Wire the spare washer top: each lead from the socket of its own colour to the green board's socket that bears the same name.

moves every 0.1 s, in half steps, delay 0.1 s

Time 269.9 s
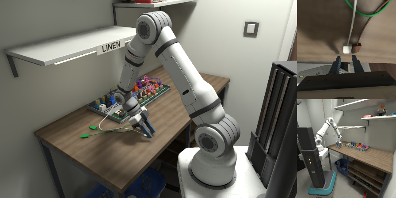C528 R496655456554582480536500593034e500528435

R474506517
R468502521
R470500520
R481502513
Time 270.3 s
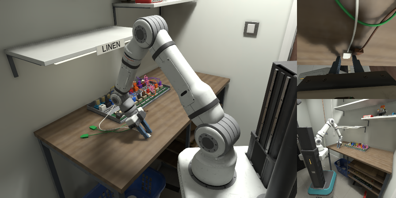C528 R490655460554582480536499593034e497531437

hold
hold
hold
R493504504
R489504507499500502466
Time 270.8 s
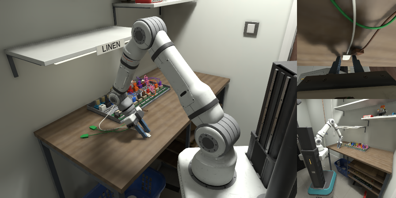C528 R490655461554581480536499593033e496532437

R491504504
hold
hold
hold
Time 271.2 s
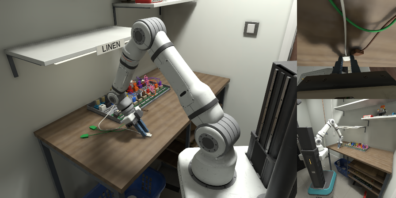C528 R488655461554581479536500593021e496532437

R498504499
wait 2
R498484499503500505500
R497462503505502511500
R495438514504508522500
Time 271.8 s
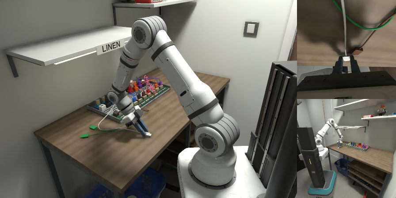C528 R488652462551584481536499593021e499528435

R491424527503516534500
R486420535498528548500
R484424535494536557500
R483430538495540559500
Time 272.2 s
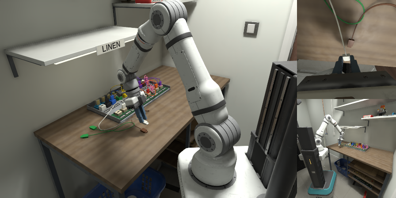C528 R485635468516595474551514585021e517517430

R481436536497542559500
R476442535497542561500
R473444538499544560500
R469446541503544557500
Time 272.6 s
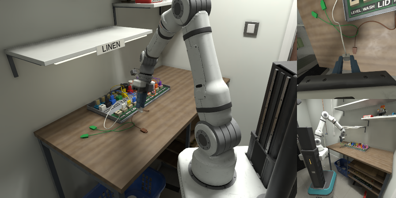C528 R480622476466591476563542566021e532511425

R464450543508542556500
R454460545514536552500
R446470547520530546500
R440486547528522536500
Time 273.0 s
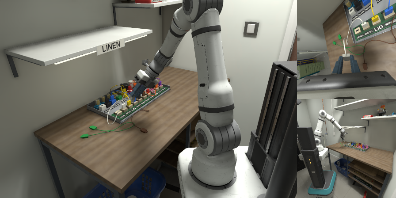C528 R471613486430572498559559555021e536509423

R435500542536514526500
R434514538540506512500
R434522534544502503500
R436526531544498495500
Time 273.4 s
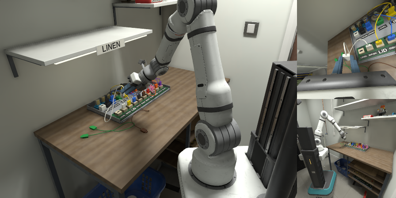C528 R458615495423560522557548567021e531511426

R436526531544494486500
R433526536543494482500
R428526542541496481500
R422520556537500482500
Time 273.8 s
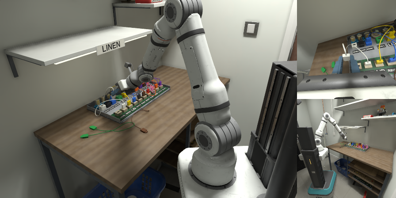C528 R444620503429560538558518579021e520516430

R416514572531502486500
R416518582521504494500
R424528582513504501500
R447550559504502501500
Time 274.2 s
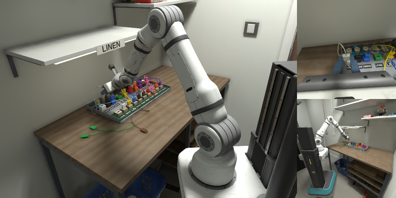C528 R427625520434557549561501579021e508526440

R471566532499500498500
R487562514497500497500
R495546505497500497500
R498524501498500499500
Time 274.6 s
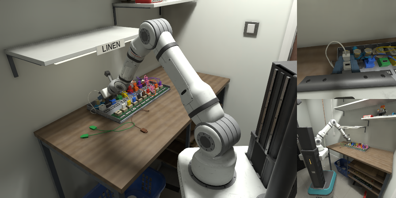C528 R423638524436559549561501579021e502535447

R500508500
hold
hold
R505504495501498502500
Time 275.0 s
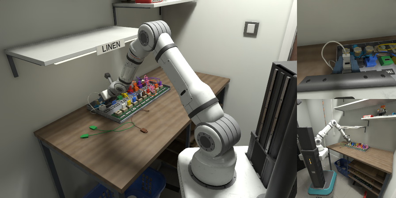C528 R423639524436560548561502579021e501536447

R510510491503498503500
R509514494
R503514497
R500514500
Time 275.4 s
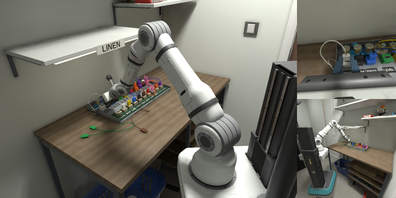C528 R424641523434558548560501580021e501536448

R500514500
R500518500
R500524500
R500530500
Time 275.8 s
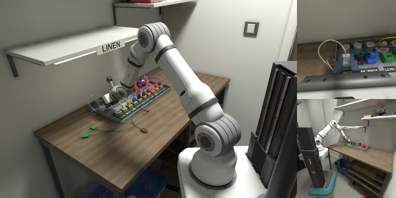C528 R424643523434557549560501580021e500538449

R500534500
R500528500
R500526500
R500514500
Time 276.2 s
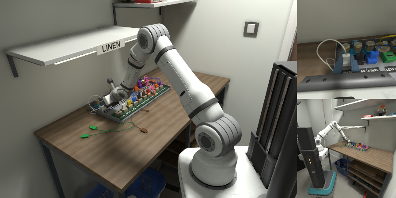C528 R424644523433555550560501580021e500539450

R500500500
R500498500
hold
hold
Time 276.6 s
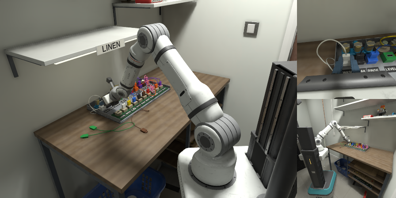C528 R424644523435558549560501580021e500539449

R502498499498500501510
hold
R500498500500500500500
hold
R507492494
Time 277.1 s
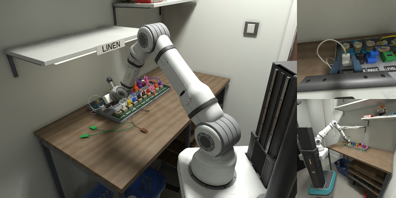C528 R425644523434558548560502580031e500538449

R519476485
R524454475
R523434463502500501500
R504420451505496505500
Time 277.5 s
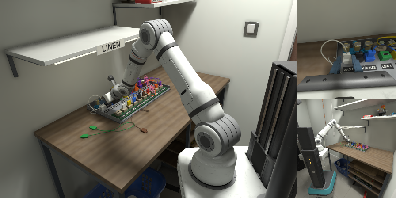C528 R428637519434558549560501580031e505530443

R470410442508490506500
R450420426503484505500
R446444405495478503500
R458474395487476497500
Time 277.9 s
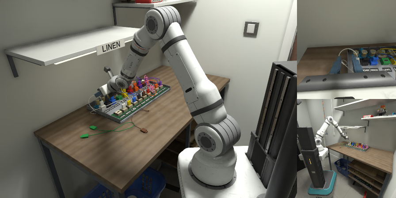C528 R422620505428554544553501585031e509521431

R474504395482478488500
R487522402482480480500
R497532412485484475500
R502534423489488474500
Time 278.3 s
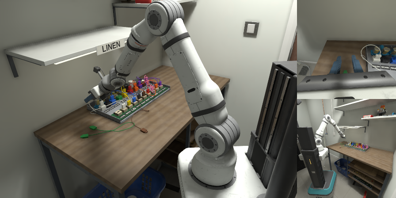C528 R417621483429565526540507591031e509517423

R504536429491490475500
R505536433492490477500
R505536434491490480500
R506538438487492481500
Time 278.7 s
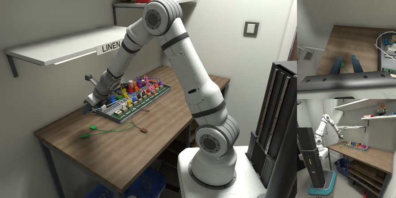C528 R417628468440578517534506594031e506517419

R507542440484492479500
R510546452485494475500
R512550468487498473500
R512546505493504473500
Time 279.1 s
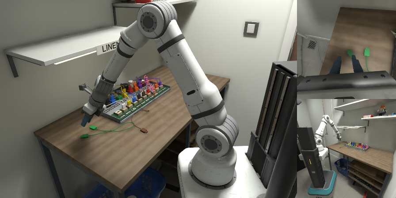C528 R419637456453588505531511595031e501520419

R506530554502514477500
R504516586510518483500
R500508595511518489500
R499510581509516496500
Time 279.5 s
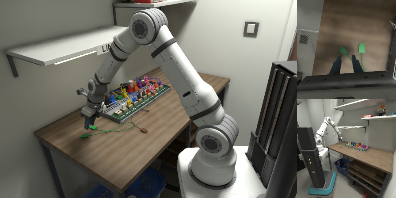C528 R420643468467594511541504591031e495526425

R498516556506510498500
R500514531502506499500
R501506512
hold
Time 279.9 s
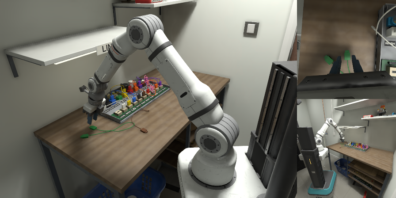C528 R420646479470594516547500588031e493529429

hold
hold
R498520501
R496540501
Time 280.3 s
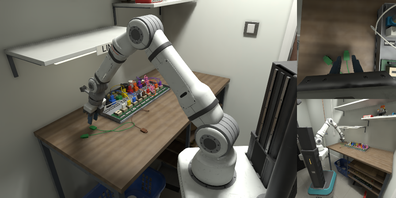C528 R420646479470594516547500588031e493530430

R496546501
R500538500
R500522500
hold
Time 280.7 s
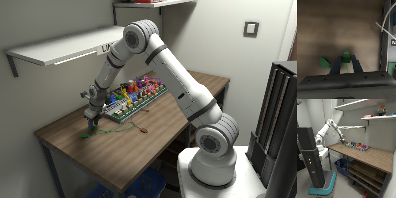C528 R419655479470594516547500588031e489534432

hold
R502498499500500500469
hold
hold
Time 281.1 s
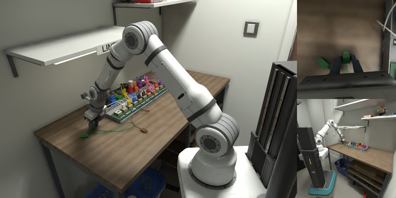C528 R419656479470594516547500588026e489534432

hold
hold
hold
R507484496500494500500
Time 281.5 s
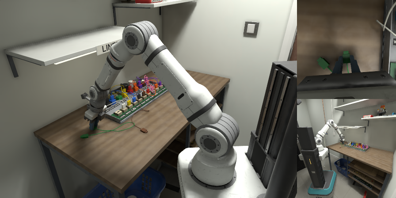C528 R419656479470594516547500588021e489534432

R516468490499488498500
R531460484499478496500
R541462481498468494500
R550462478497460495500
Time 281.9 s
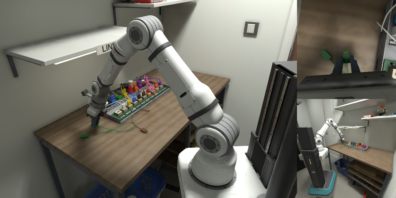C528 R424649477470595512536499593021e493530430

R556462477497456495500
R562462477498452494500
R567466480498448494500
R570468484498446494500
